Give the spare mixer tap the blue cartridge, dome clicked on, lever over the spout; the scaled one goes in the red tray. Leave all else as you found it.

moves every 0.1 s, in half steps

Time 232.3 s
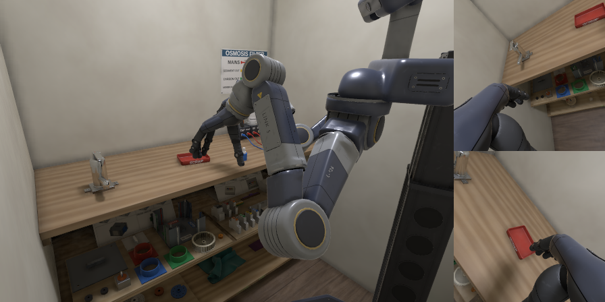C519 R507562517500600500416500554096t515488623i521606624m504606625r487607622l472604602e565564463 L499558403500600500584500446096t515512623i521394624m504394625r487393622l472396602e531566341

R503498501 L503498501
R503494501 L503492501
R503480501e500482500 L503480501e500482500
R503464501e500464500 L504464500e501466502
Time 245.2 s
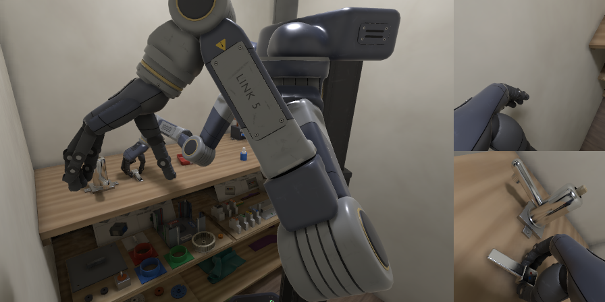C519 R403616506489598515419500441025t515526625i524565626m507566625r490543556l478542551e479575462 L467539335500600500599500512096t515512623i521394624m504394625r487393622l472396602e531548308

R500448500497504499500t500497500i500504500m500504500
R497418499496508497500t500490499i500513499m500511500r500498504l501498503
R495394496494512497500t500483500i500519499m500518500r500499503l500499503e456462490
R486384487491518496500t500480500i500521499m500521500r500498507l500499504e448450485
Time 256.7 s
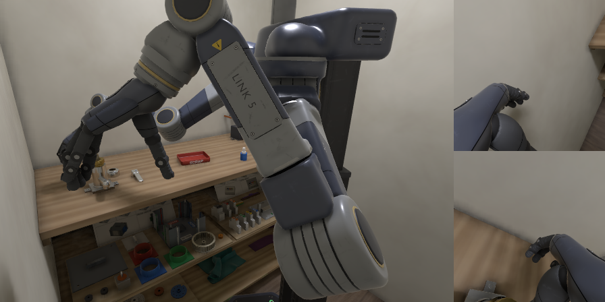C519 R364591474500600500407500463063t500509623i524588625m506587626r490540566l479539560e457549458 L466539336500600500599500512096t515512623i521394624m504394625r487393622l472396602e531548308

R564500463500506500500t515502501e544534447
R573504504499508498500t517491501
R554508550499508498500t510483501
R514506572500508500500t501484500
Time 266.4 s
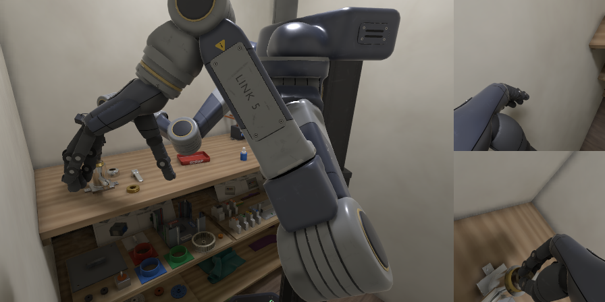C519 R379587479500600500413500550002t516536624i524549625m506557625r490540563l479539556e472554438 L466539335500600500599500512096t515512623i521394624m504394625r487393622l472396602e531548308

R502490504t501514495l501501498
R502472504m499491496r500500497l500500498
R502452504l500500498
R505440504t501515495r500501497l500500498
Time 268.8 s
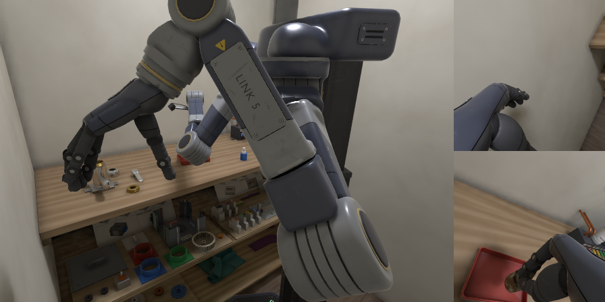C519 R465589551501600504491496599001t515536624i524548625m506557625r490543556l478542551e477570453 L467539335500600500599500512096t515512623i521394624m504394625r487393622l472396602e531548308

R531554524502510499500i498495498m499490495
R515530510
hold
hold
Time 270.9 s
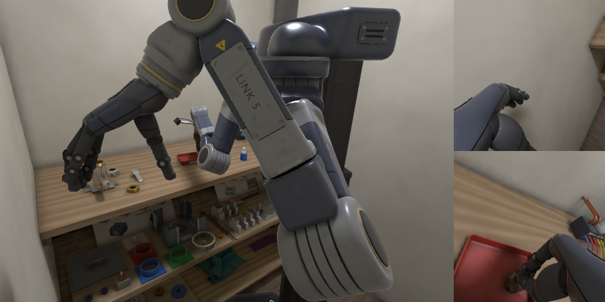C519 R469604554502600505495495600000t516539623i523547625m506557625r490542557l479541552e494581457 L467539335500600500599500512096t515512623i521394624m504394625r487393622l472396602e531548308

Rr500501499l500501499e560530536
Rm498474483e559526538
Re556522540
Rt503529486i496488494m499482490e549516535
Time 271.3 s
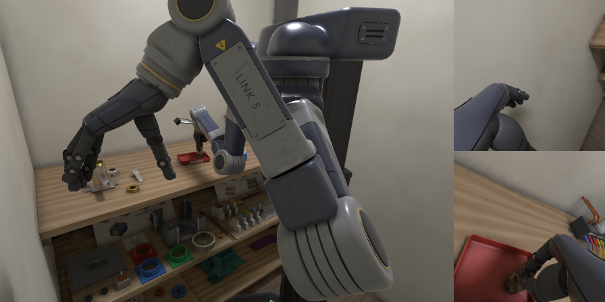C519 R469604554502600505495495600000t516539623i523547625m506557625r490543556l478542551e507587465 L466539335500600500599500512096t515512623i521394624m504394625r487393622l472396602e531548308

R503502501t501507498i499497499m499495498
Rt500499500i499501500m498500500e518504513
R502502499t500498500i498503501m497501500
R503496501t500498499i500504500m499503499
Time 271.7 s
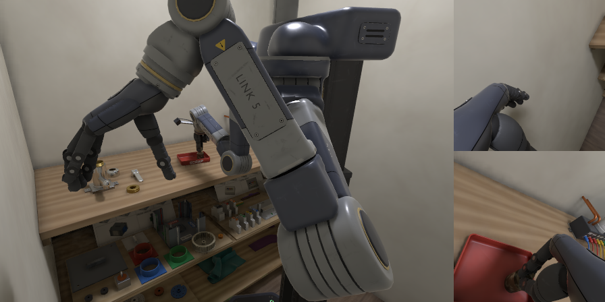C519 R469604554502600505495495600002t515536624i523547625m505558626r490543556l478542551e513588469 L466539335500600500599500512096t515512623i521394624m504394625r487393622l472396602e531548308

R503480501499494503500t500496499i500508500m500505499r500499501l500499501
R508468502499482503500t500487500i501523500m501514499r500497503l500498503
R522474504500460500500t500487501i501521501m501512500r500498506l501498506
R534480504500440500500t500491501i501516500m501507500r500499505l500499504e606510557
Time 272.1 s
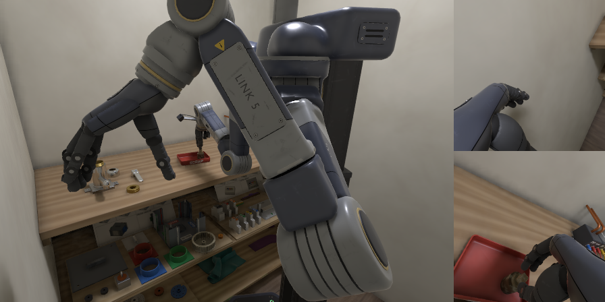C519 R471600554501600505480495598028t515526624i524565625m506571625r490541559l478540554e516589471 L466539335500600500599500512096t515512623i521394624m504394625r487393622l472396602e531548308

R539484504500428500500i500506500e620500562
R538492502497424499500r500500502l500500502e607488551
R533496503498424501500r500500502
R530496504498424501500
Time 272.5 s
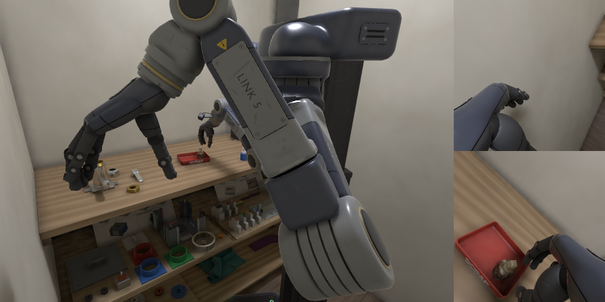C519 R479597555499600504431496572035t515522624i524571625m506572625r490541563l478540557e539587483 L467539335500600500599500512096t515512623i521394624m504394625r487393622l472396602e531548308

R530496504498424501500r500500502l500500502
R530494504498424501500r500500502
R531494506498424501500e559456563
R528496505498424501500l501499501e541458564
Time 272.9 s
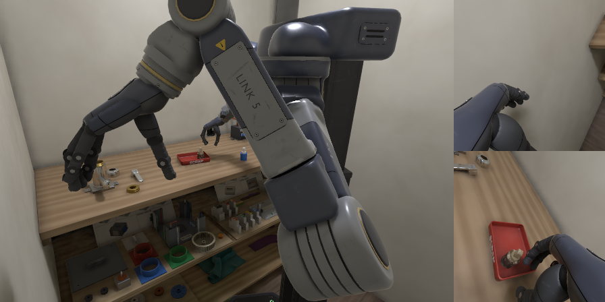C519 R485596555497600502403497522035t515522624i524571625m506572625r490541565l478540559e556577498 L467539335500600500599500512096t515512623i521394624m504394625r487393622l472396602e531548308

R525498505498426501500
R525498505500426500500r500499501
R526498502500424500500
R524498503500424500500
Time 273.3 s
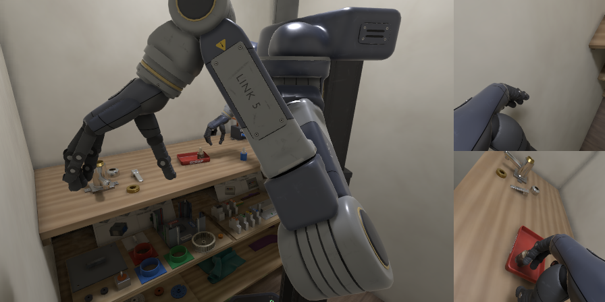C519 R490596556497600500406497466035t515522624i524571625m506572625r490540566l479539560e561567512 L467539335500600500599500512096t515512623i521394624m504394625r487393622l472396602e531548308

R524498503500424500500
R524498503500424500500
R524500503500424500500e479464557
R523500501499426498500
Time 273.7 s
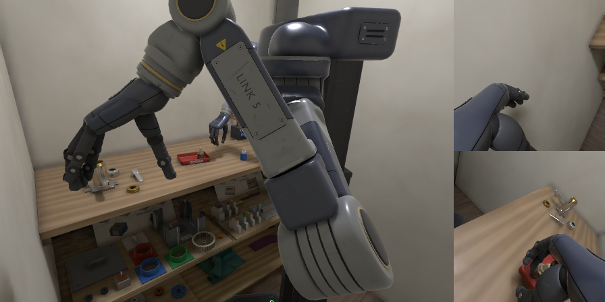C519 R495596557497600499440497420035t515522624i524571625m506572625r490540566l479539560e559558526 L467539335500600500599500512096t515512623i521394624m504394625r487393622l472396602e531548308

R523498501499426498500
R523498501502424499500
R523500501502424499500e485448544
R521504500502434499500e493444538
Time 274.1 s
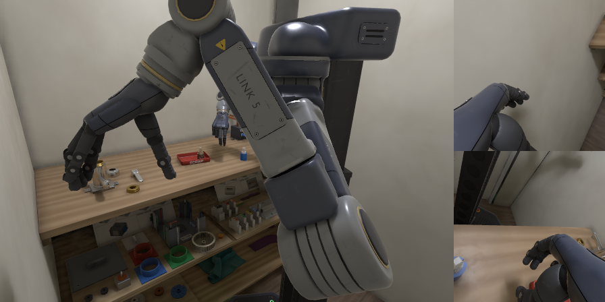C519 R500595557499600498494498400035t515522624i524571625m506572625r490540566l479539560e555548536 L467539335500600500599500512096t515512623i521394624m504394625r487393622l472396602e531548308

R512502501501464502500e497468520
hold
R502500499500500500500
hold
hold
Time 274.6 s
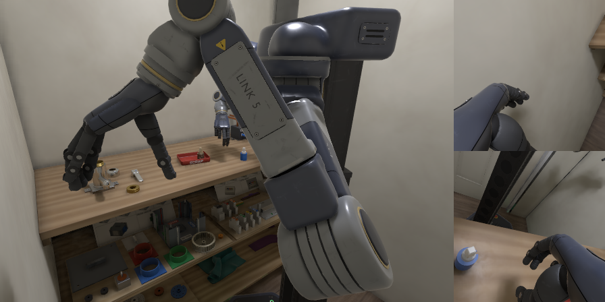C519 R502596557499600498510498400035t515522624i524571625m506572625r490540566l479539560e554544539 L467539335500600500599500512096t515512623i521394624m504394625r487393622l472396602e531548308

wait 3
R501500497
hold
hold
R509496500500520500500
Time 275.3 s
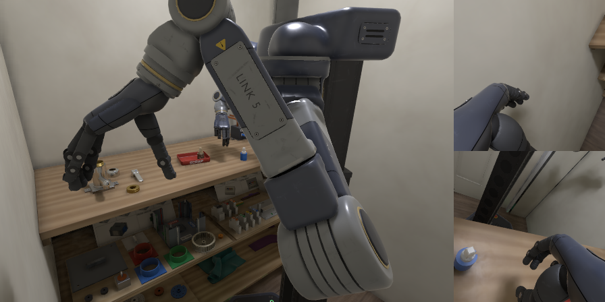C519 R501596557499600498509498400035t515522624i524571625m506572625r490540566l479539560e555545539 L467539335500600500599500512096t515512623i521394624m504394625r487393622l472396602e531548308

R516492500500544500500
R521494500500560500500
R521496500500570500500
R521498500500574500500
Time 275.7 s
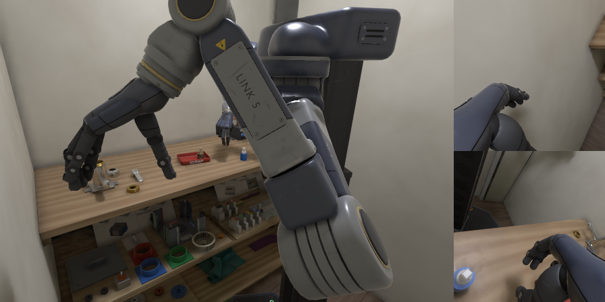C519 R505595557499600499468498405035t515522624i524571625m506572625r490540566l479539560e563548531 L467539335500600500599500512096t515512623i521394624m504394625r487393622l472396602e531548308

R519498501500574500500
R517498502500574500500
R517500502500576500500
R516500500500576500500
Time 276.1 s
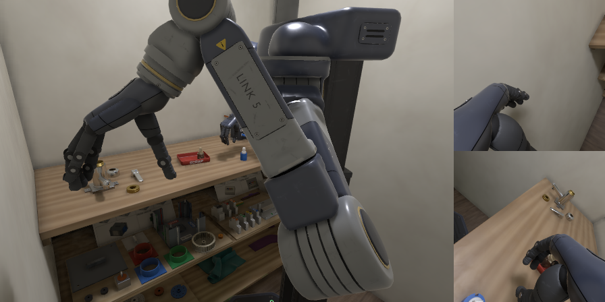C519 R509595557499600499421499438035t515522624i524571625m506572625r490540566l479539560e571555516 L467539335500600500599500512096t515512623i521394624m504394625r487393622l472396602e531548308

R516500500502574499500
R514500501502574499500
R514500501500574500500
R514500501500574500500
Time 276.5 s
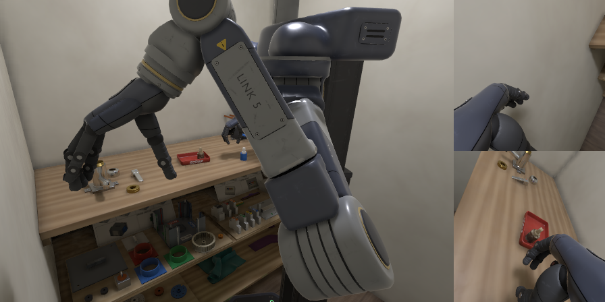C519 R512595558499600501400499491035t515522624i524571625m506572625r490540566l479539560e574562499 L467539335500600500599500512096t515512623i521394624m504394625r487393622l472396602e531548308

R513500502500576500500
R512502501500576500500e476540426
R513502500500574500500e466542429
R514502501500574500500
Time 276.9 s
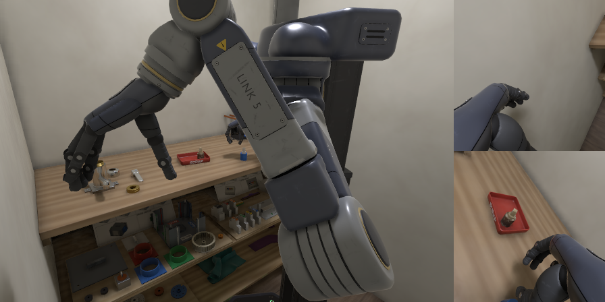C519 R515595558500600501412499547035t515522624i524571625m506572625r490540566l479539560e570570483 L467539335500600500599500512096t515512623i521394624m504394625r487393622l472396602e531548308

R513500502500574500500
R513502502498574501500
R515502503498576501500
R515502503499576498500
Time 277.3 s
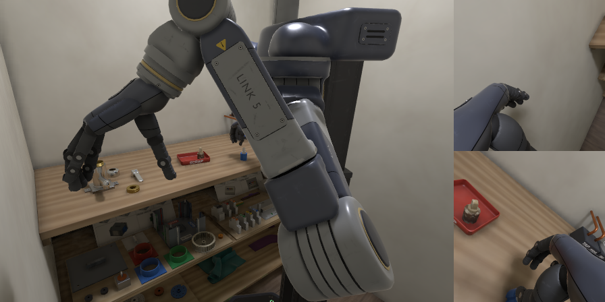C519 R518595558499600501451499587035t515522624i524571625m506572625r490540566l479539560e559578472 L467539335500600500599500512096t515512623i521394624m504394625r487393622l472396602e531548308

R514504501499574498500
R515504503499574498500
R515504503499576498500
R517506502497576499500
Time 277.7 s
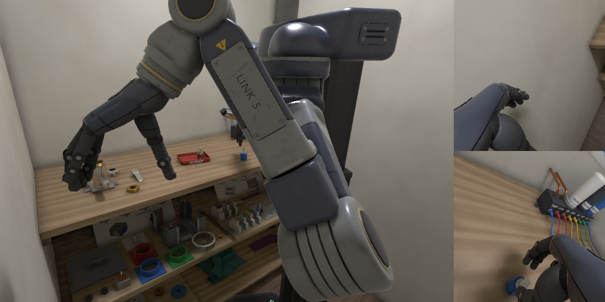C519 R521596558500600501506499600035t515522624i524571625m506572625r490540566l479539560e545584470 L467539335500600500599500512096t515512623i521394624m504394625r487393622l472396602e531548308

R520506503498574501500
R520508503499574498500
R517512502499572498500
R514514501497560499500
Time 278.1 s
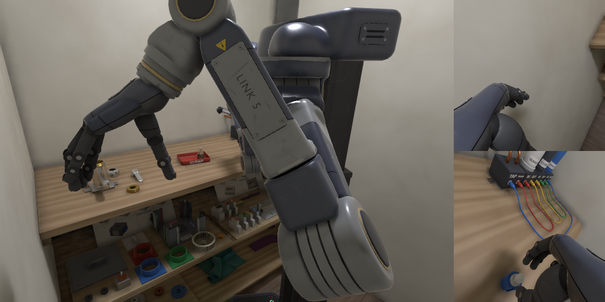C519 R525597559500600501559499581035t515522624i524571625m506572625r490540566l479539560e526589474 L467539335500600500599500512096t515512623i521394624m504394625r487393622l472396602e531548308

R512514501497544499500
R506510499497524499500
hold
hold
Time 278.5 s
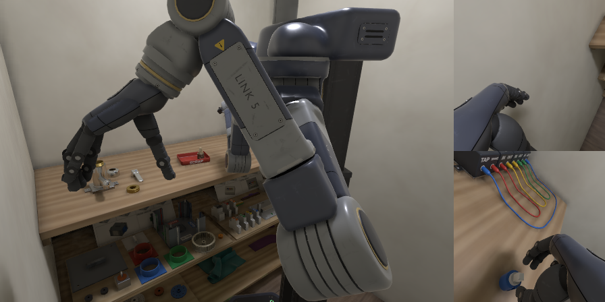C519 R526599559500600500574500567035t515522624i524571625m506572625r490540566l479539560e514589475 L466539335500600500599500512096t515512623i521394624m504394625r487393622l472396602e531548308

R503500501
R501502502t500504500i500496500m500496500
R502514504500500500500i500495500
R505526504t500504500i500495500m500496500
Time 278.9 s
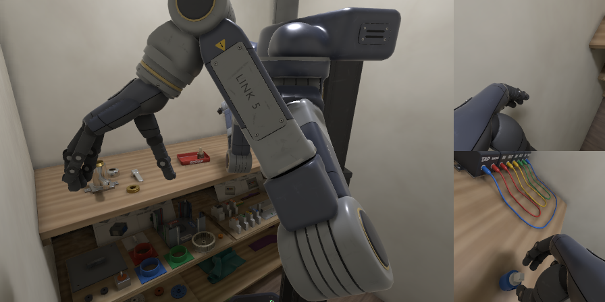C519 R526600559500600500574500567029t515525624i524568625m506569625r490540566l479539560e516589475 L466539335500600500599500512096t515512623i521394624m504394625r487393622l472396602e531548308

R504530503t500504500i500495500m500496500
R503526501i500495500m500496500
R503516501t500503500i500495500m500496500
Rt500504500i500495500m500496500
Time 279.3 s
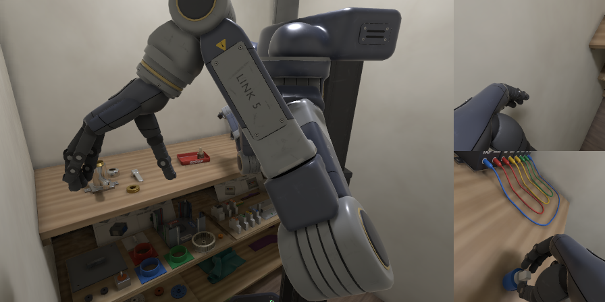C519 R526605559500600500574500567020t515529624i524562625m506564625r490540566l479539560e526589474 L467539335500600500599500512096t515512623i521394624m504394625r487393622l472396602e531548308

Ri500495500m500496500
Rt500504500i500495500m500496500
Rt500504500i500494500m500495500
Rt500504500i500494500m500495500
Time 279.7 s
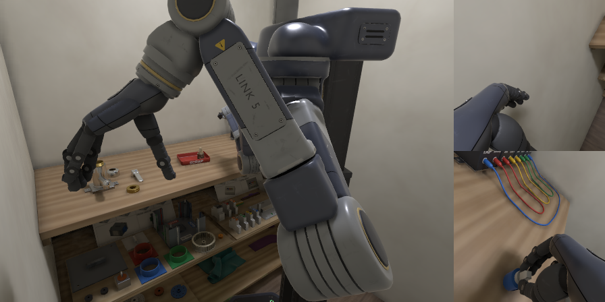C519 R526605559500600500574500567010t515533624i524557626m506559625r490540566l479539560e526589474 L466539335500600500599500512096t515512623i521394624m504394625r487393622l472396602e531548308

Rt500499500i500499499m500495500
Rm500495500
Rm500495500
Rt500504499i499498499m500500499
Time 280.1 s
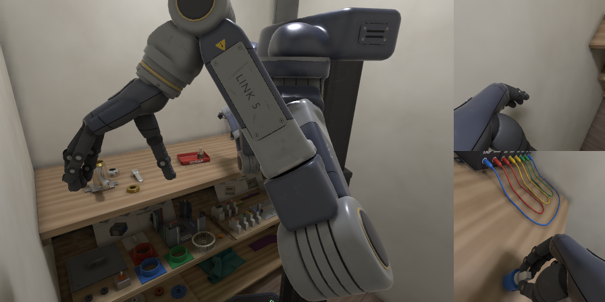C519 R526605559500600500574500567008t515531624i524556625m506553625r490540566l479539560e526589474 L467539335500600500599500512096t515512623i521394624m504394625r487393622l472396602e531548308

R501496502t500509498i499495499m500499498r500501498l500500498
R500490500r500500497
R494468497500496500500t501508498i499495499m500498499r500500497l501500497
R484446491500488500500t502508498i498493498m500497499r500500497
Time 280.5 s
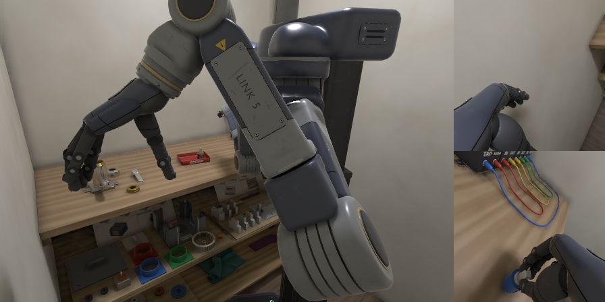C519 R526602559500600500574500568005t514534624i524556626m506553624r490540564l479539558e521589474 L467539335500600500599500512096t515512623i521394624m504394625r487393622l472396602e531548308

R455432476501478502500t502509498r500500497l501501497
R427428462501468502500t502510497i498492497r500500497
R411436453499460503500t502511497m499497499r500500497l500500498
R401448447499454503500t502513496i498491497r500500497l500500498
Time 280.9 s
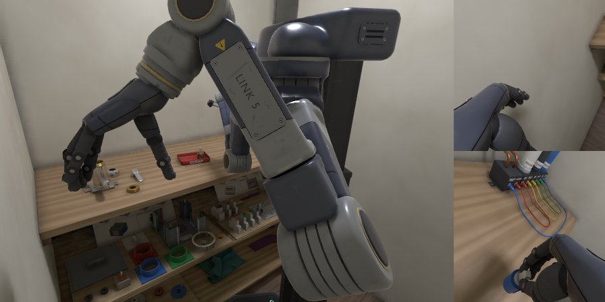C519 R511587551499600500556500583004t515535624i524555626m506552624r491540560l479540555e513589475 L466539335500600500599500512096t515512623i521394624m504394625r487393622l472396602e531548308

R395458445500450504500i498490496m500496498l500500498
R395466445498446505500t503514496i498489496m500497499r499501498l500501498
R394470443496442505500e464494488
R392472443496440505500r500501499l500501499e452490483
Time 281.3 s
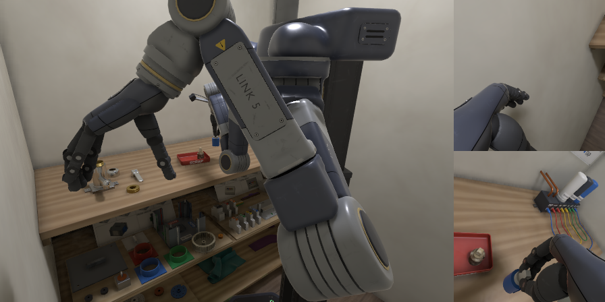C519 R488579539496600499520502598003t515535624i524555626m506551624r490541558l479540552e509588473 L467539335500600500599500512096t515512623i521394624m504394625r487393622l472396602e531548308

R390474444497438506500e451490485
R391478445497436506500i497488496r500501499l500501499e451488485
R391480445496434505500e448484485
R391482445496434505500
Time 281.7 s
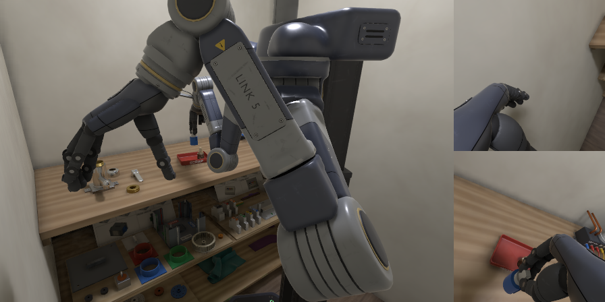C519 R463574526495600494472504596002t515536624i525555626m506551624r490542557l478541551e498585470 L466539335500600500599500512096t515512623i521394624m504394625r487393622l472396602e531548308

R391484445496434505500r499501499
R390484444495434503500
R390486444495436503500
R391490445495436503500
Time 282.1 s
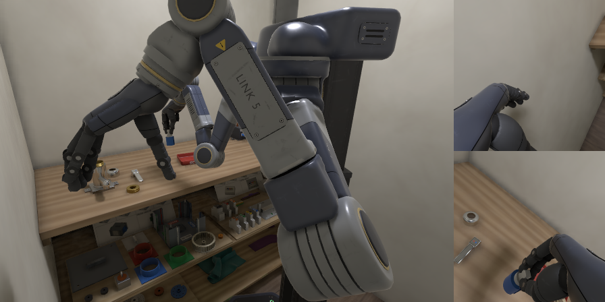C519 R439570513498599489429506570002t515535624i525555626m506551624r490542556l478542551e487580467 L466539335500600500599500512096t515512623i521394624m504394625r487393622l472396602e531548308

R391492445494438501500
R388492445494440501500i496488495m500499500r500501500
R387496443494442501500
R387500443494446501500
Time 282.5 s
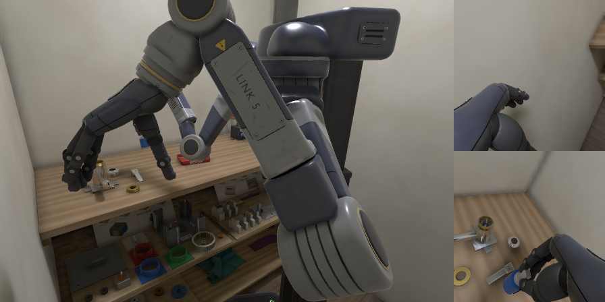C519 R415569500504599486405509531003t514535624i524555626m506551624r490543556l478542551e474573467 L466539335500600500599500512096t515512623i521394624m504394625r487393622l472396602e531548308

R388502445494450501500
R390506444496452500500e450452500
R390512444496458502500e453450498
R395520445496464502500
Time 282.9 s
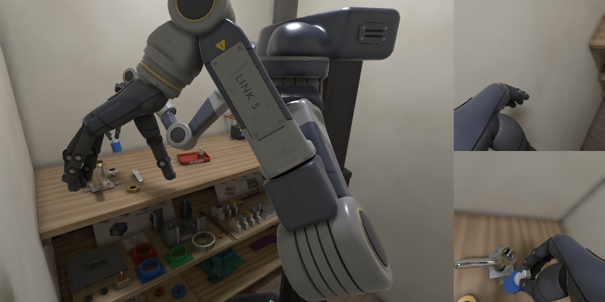C519 R390570487511598485401510495003t514535624i524555626m506551624r490543556l478542551e463562467 L466539335500600500599500512096t515512623i521394624m504394625r487393622l472396602e531548308

R421530459496472502500t504514495i497487494
R450536475496482502500
R478524489
hold
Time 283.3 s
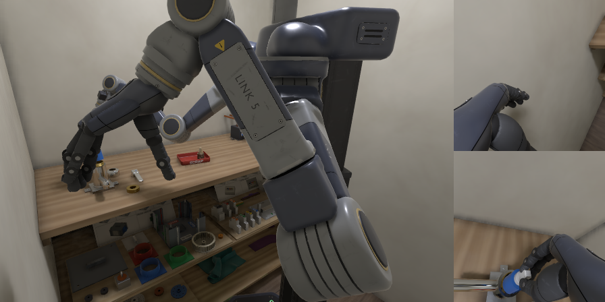C519 R377576481513598486403510479003t515536624i523555626m506551624r490543556l478542551e459557469 L466539335500600500599500512096t515512623i521394624m504394625r487393622l472396602e531548308

R504502503
R502502504500500500500
R501500502
Rm501500500
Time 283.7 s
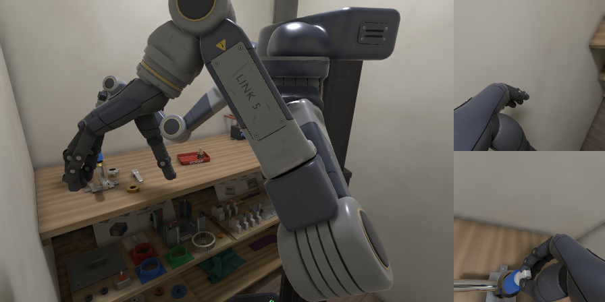C519 R377576481513598486403510479003t515535624i523555626m506551624r490543556l478542551e459557469 L467539335500600500599500512096t515512623i521394624m504394625r487393622l472396602e531548308

hold
hold
R504500503
hold
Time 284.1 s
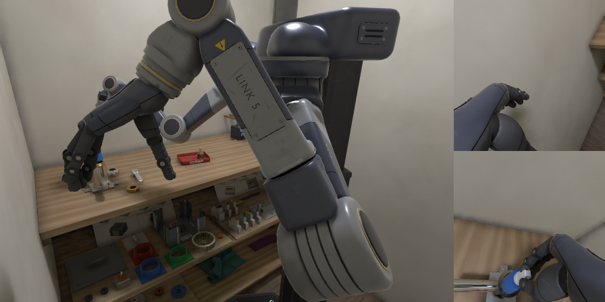C519 R377576481513598486403510479003t515536624i523555626m507551624r490543556l478542551e459557469 L466539335500600500599500512096t515512623i521394624m504394625r487393622l472396602e531548308

R502498504
R502498504
hold
hold
R503500501499502503500
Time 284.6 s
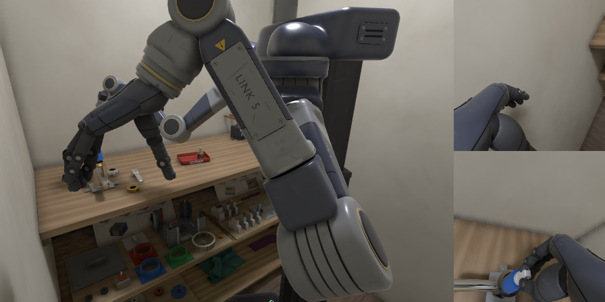C519 R377576481513598486403509480003t515536624i523555626m507551624r490543556l478542551e459557469 L466539335500600500599500512096t515512623i521394624m504394625r487393622l472396602e531548308

R504502503496504505500
R502502504496504505500
R502502504497504504500
R501506502497502504500
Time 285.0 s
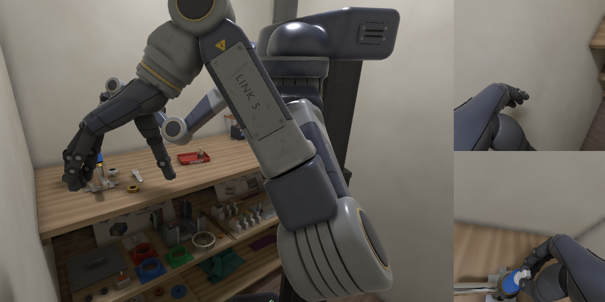C519 R377577481509598483402506482003t515536624i523555626m507551624r490543556l478542551e460559469 L466539335500600500599500512096t515512623i521394624m504394625r487393622l472396602e531548308

R499506503
R497504504
R497502506
R502502504505500504500
